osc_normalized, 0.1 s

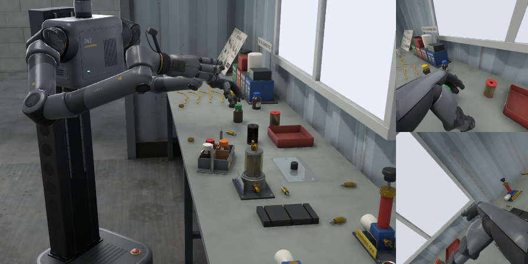R 614 -65 403, -8 97 -22, 100 7 -7, 96, tips 17 -13 122, 29 106 123, 6 107 125, -18 107 121. L 458 483 134, 57 6 -82, 10 -99 -1, 67, tips 17 -5 123, 27 -88 125, 6 -88 124, -13 -40 67. Base. Camera 1398 -1333 692, -50 80 -33, 85 53 0

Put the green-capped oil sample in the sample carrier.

[0.000, 0.000, 0.000, 0.000, 0.000, 0.000, -1.00, 0.000, 0.000, 0.000, 0.000, 0.000, 0.000, 0.000, 0.000, 0.000, 0.000, 0.000, 0.000, -0.090, 0.121, -0.007, -0.006, -0.009, 0.045, -0.40, 0.000, 0.000, 0.000, 0.000, 0.000, 0.000, 0.000, 0.000, 0.000, 0.000, 0.000, 0.000, 0.000, 0.000, 0.000]
